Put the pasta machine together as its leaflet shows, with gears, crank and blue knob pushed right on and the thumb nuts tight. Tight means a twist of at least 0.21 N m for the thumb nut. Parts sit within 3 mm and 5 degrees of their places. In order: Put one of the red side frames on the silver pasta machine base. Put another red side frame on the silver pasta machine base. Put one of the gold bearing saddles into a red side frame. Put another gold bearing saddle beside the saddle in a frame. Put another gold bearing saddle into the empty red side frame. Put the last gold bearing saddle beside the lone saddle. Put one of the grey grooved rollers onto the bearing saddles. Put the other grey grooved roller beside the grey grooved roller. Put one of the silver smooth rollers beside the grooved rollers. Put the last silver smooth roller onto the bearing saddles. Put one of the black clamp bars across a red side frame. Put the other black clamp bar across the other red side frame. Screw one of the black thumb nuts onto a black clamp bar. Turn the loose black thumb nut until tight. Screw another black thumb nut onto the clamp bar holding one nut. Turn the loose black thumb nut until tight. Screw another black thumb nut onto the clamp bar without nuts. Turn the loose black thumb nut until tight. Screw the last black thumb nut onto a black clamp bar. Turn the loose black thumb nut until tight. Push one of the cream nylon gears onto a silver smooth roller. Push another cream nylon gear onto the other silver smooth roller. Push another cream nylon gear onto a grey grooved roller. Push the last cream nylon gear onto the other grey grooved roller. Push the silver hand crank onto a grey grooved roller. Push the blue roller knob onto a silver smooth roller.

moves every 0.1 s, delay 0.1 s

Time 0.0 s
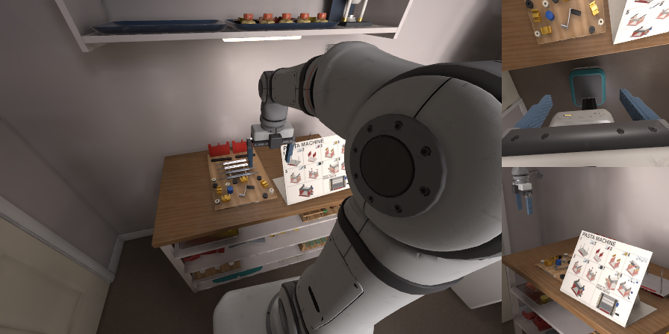C542 R513597358500600500598500519110e529518269

hold
B499500496
B495500487
B491500472
B486500454
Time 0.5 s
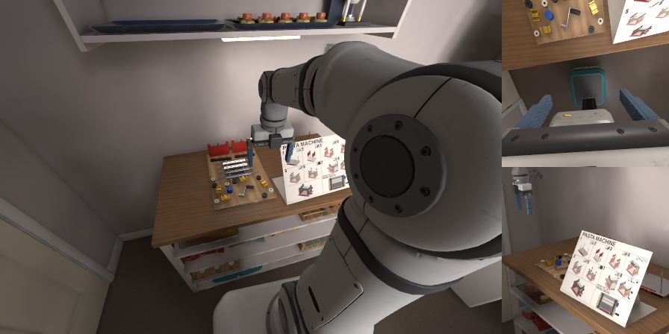C542 R513597358500600500598500519110e529518269

R501500500 B482500436
R502500501 B478501419
B475501405
B473501396
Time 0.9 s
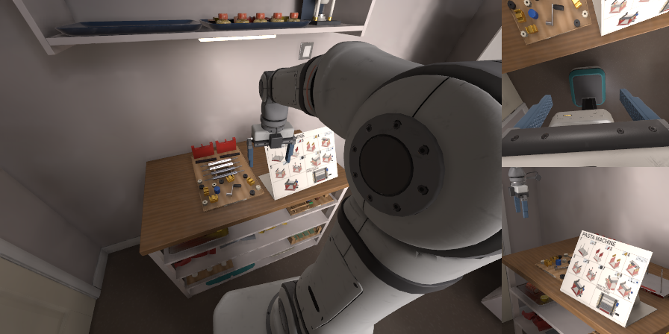C542 R514597359500600500598500519110e529518270

B472501388
R501500500500501500500 B473502382
B474502381
B476503385
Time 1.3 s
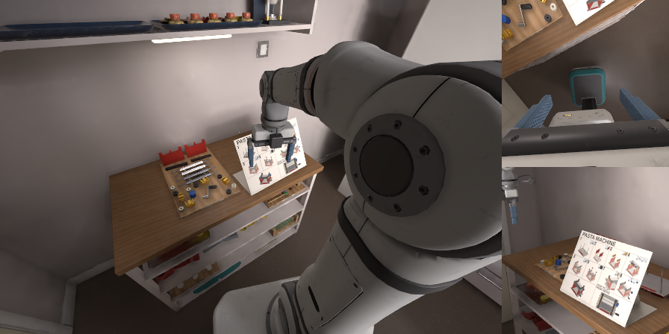C542 R514597359500600500598500518110e528518271

B478503393
B482503404
B485504422
R498500499 B489504440
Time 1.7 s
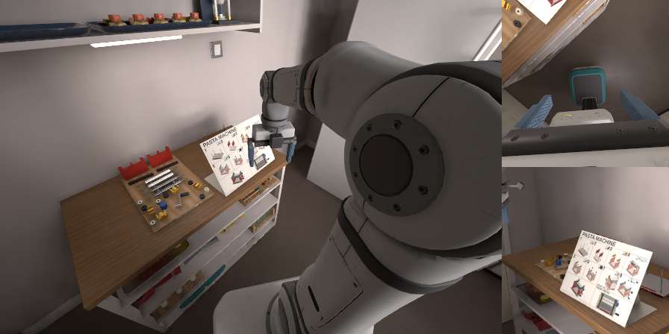C542 R514597359500600500598500518110e529518269

R498500499 B494504460
R499501501500499500500 B501504475
B509504477
R498500501 B519504470
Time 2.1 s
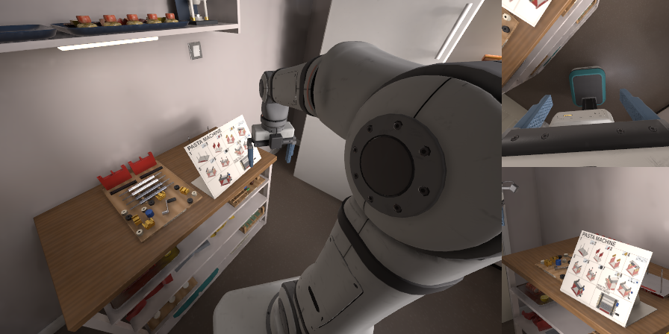C542 R513597359500600500598500519110e529518269

B529503457
B537502441
R501501502 B543501425
B548499414
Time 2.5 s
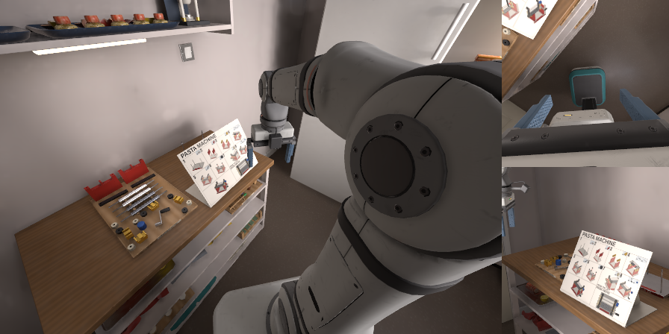C542 R513597358500600500598500519110e529518267

B551497407
B551496405
B549495407
B545493415
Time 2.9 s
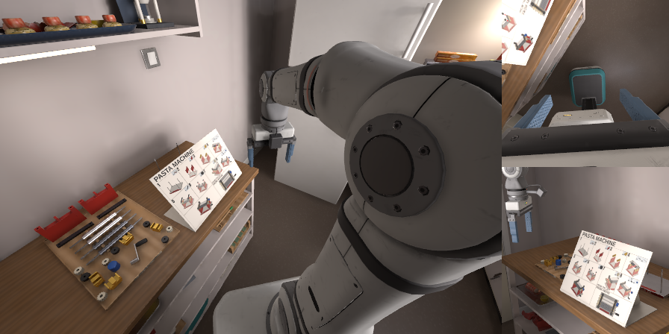C542 R514597359500600500598500519110e529518269

B538492427
B530492442
B521490465
B510488487
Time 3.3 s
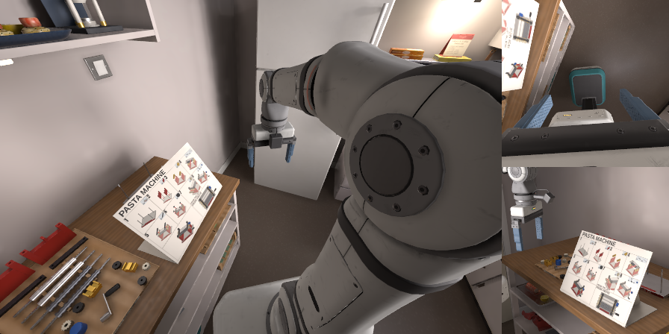C542 R514597358500600500598500519110e530518268

R499500499
hold
hold
hold
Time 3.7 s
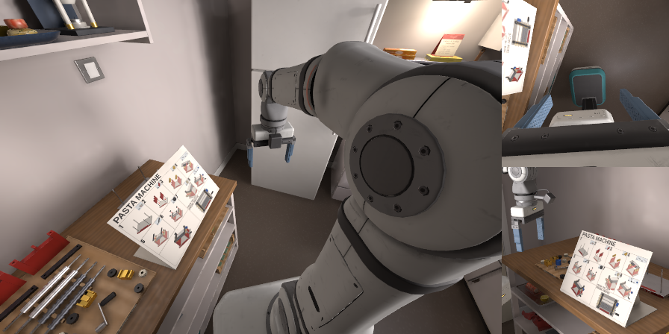C542 R513597359500600500598500519110e529518270

hold
hold
B501500502
B502500508
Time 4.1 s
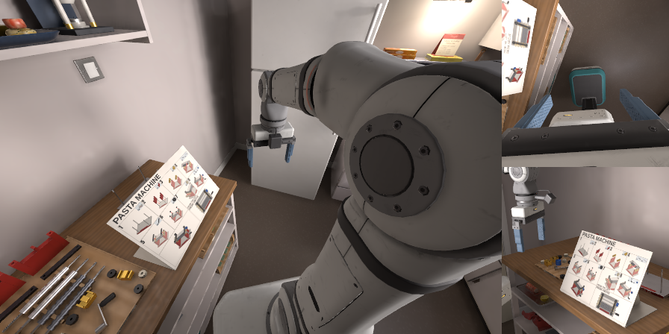C542 R513597359500600500598500519110e529518269

B504500518
B507500531
B511501545
R498501501 B514501560
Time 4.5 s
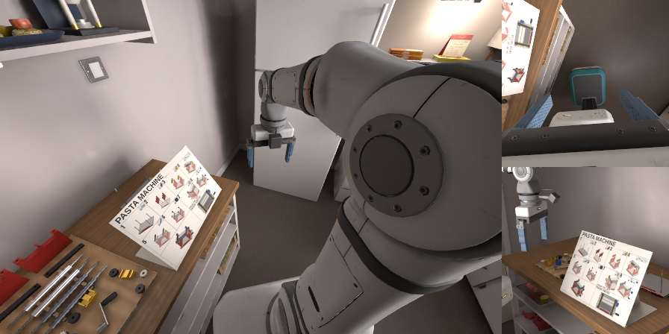C542 R513597359500600500598500519110e529518269

B517502574
B521503586
B524504598
R498500501 B526504607
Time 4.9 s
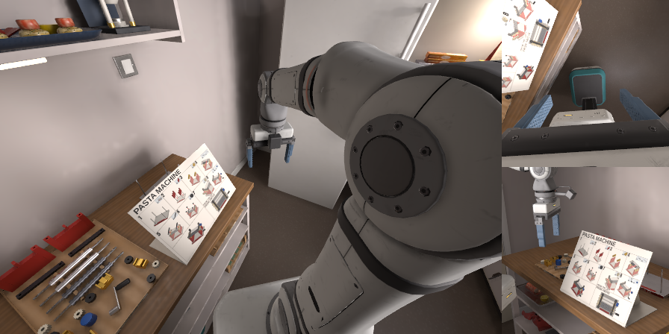C542 R513597358500600500598500519110e530518268

R499500500500499500500 B528505615
B530507620
B532509622
B530506619
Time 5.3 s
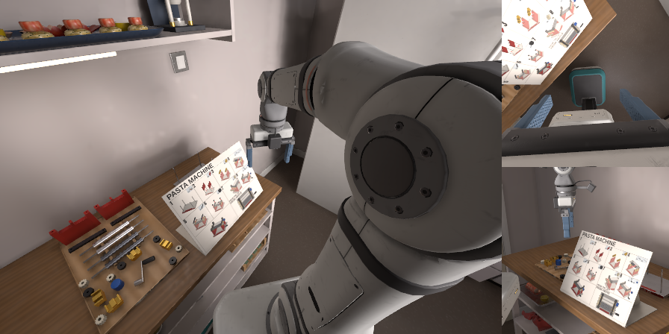C542 R513597358500600500598500520110e530518268

B530508620
B533513609
B530510595
B525505584
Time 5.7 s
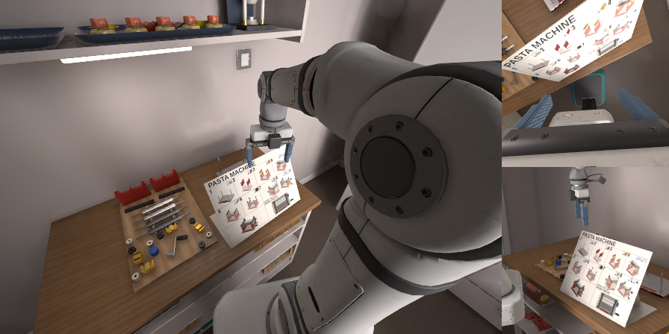C542 R514598358501600499598499520110e532518267

B525510576
B523513561
R492503505 B518509553
B516509551
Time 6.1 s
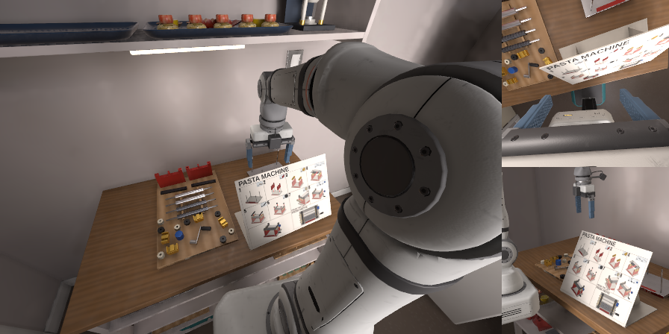C542 R513598358501600499598499520110e532518267

B514513539
B510512533
R501500499500501500500 B506512529
B504514520
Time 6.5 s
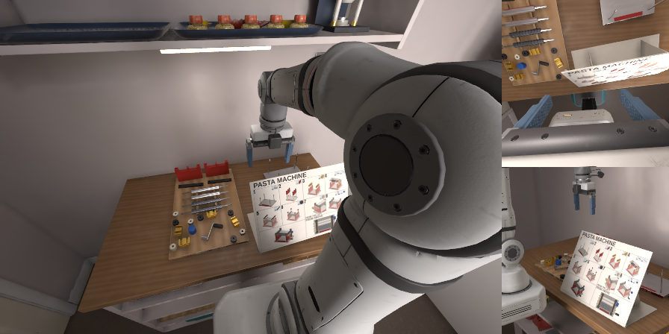C542 R513597358500600499598500520110e530518269

hold
R499501502
hold
hold
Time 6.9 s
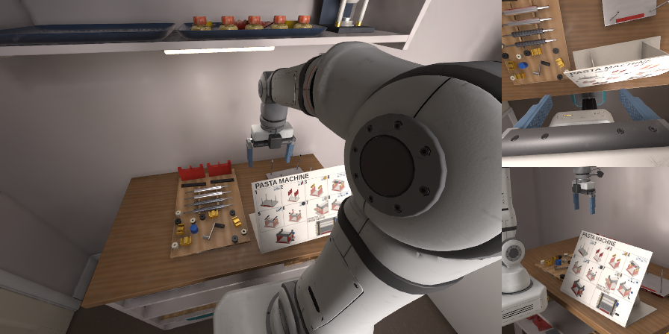C542 R513597359500600500598500519110e529518270

hold
hold
hold
hold
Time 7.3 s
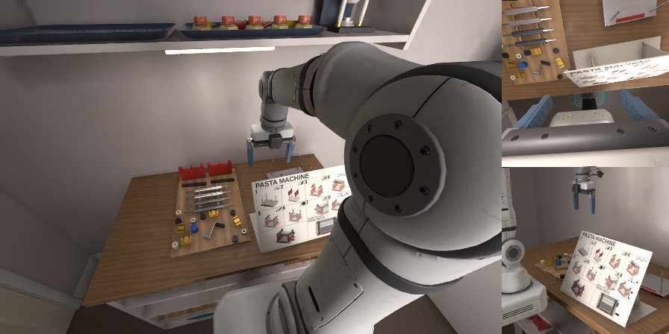C542 R513597359500600500598500519110e529518269

hold
hold
hold
R490493497501500500460 B500500500
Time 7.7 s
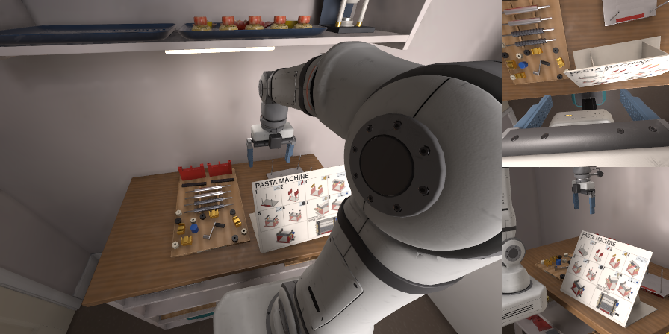C542 R513597359500600500598500519110e529518269

R478487495501500500460
R462487493502500500460
R451492493502500500460
R444498495503499500460
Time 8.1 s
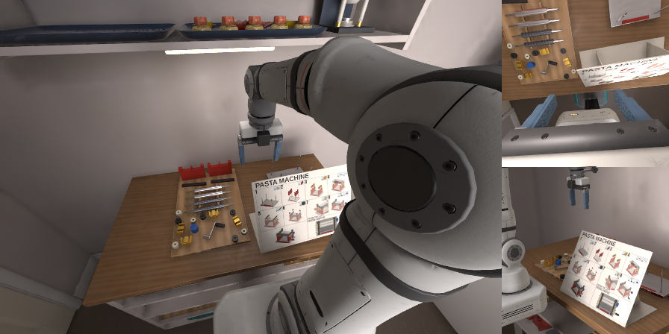C542 R503593357500600502598499519091e529518268

R442504499503499501460
R443510503504499501460
R444514507504500501460
R445518512504500501500
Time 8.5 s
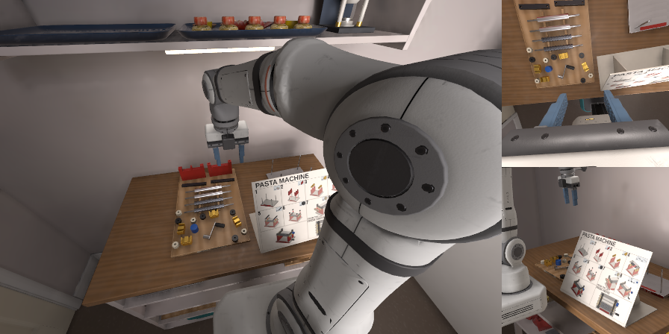C542 R480595356500600507598498520055e527518273

R447521517504499502500
R451524522504499502500
R455526526505499502500
R459528532505499502500
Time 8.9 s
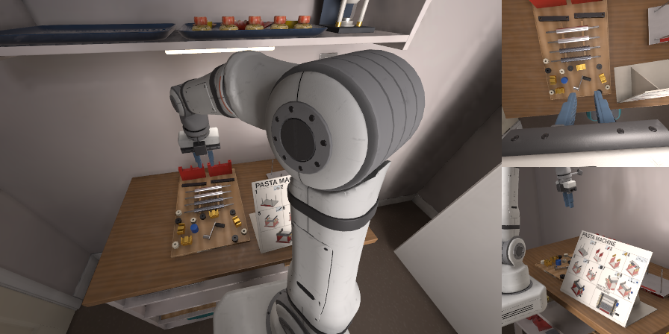C542 R459604363499599512598499520028e517520284

R464530537504499502500
R471532542503500502500
R477532545503500502500
R483531548504499501500
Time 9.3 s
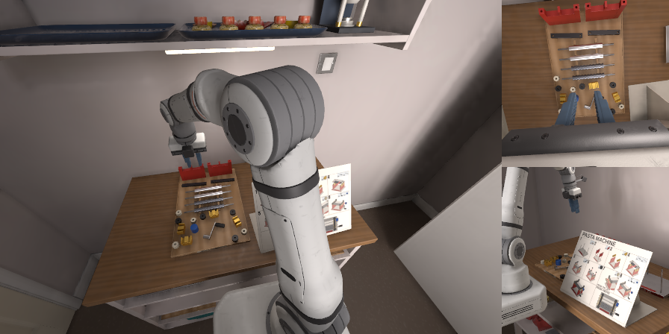C542 R444617380497598517598500521028e502528302

R489530550503499501500
R495530551
R501529553501500501500
R506527553
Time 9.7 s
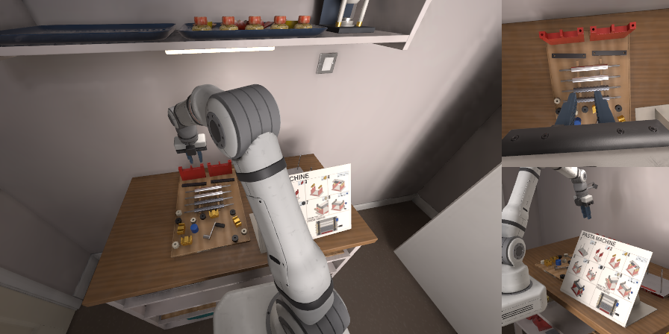C542 R441628398496598519598500522028e495536314

R509525553
R513523552
R517522552
R520520551
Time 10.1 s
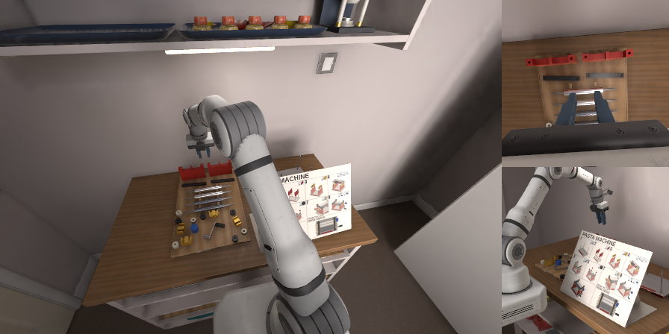C542 R444638419495598520598500522028e492549329

R522520547
R519519537
R514516525
R507509513
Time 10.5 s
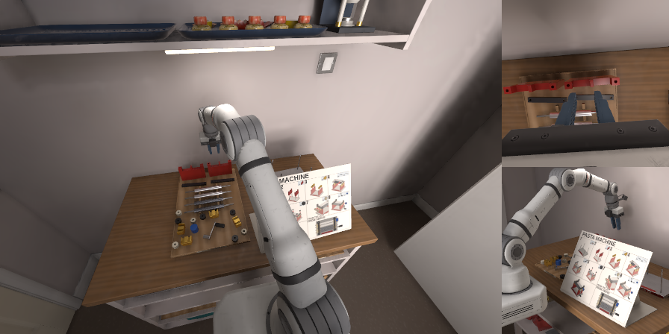C542 R453646437495598520598500522028e494564344

hold
hold
hold
hold
